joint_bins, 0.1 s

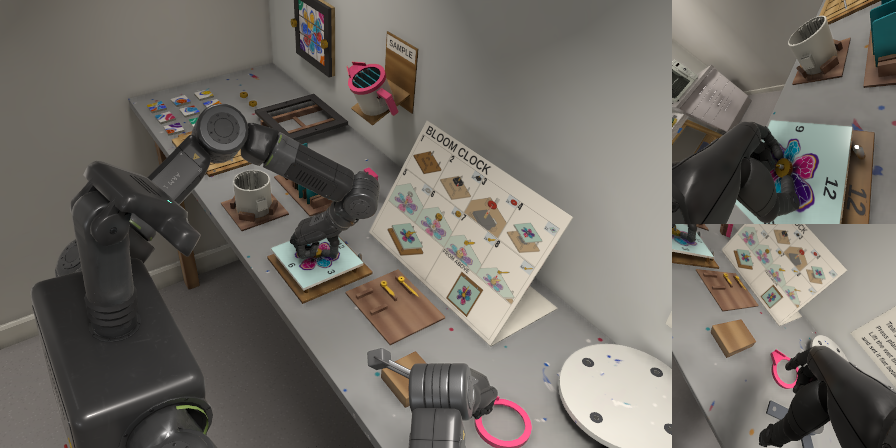R joints 111 76 -89 124 86 -67 26, 436 -267 132, 0 0 -100, 91 42 0, 61, tips 15 -5 125, 15 99 125, 6 43 74, -10 41 65, -21 39 59. L joints 123 20 -141 78 123 -97 173, 494 262 35, 0 0 -100, 72 -69 0, 14, tips 17 -26 107, 17 -68 108, 7 -43 74, -10 -40 66, -21 -39 60. Torso joints 219. Base. Camera -8 -670 979, 40 67 -63, 86 -51 0

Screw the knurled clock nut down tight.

128 128 128 128 128 128 128 162 128 128 128 128 128 128 128 128 128 128 128 128 128 128 128 128 128 128 128 128 128 128 36 128 126 128 128 128 128 128 128 128 128 128 128 128 128 128 128 128 128 128
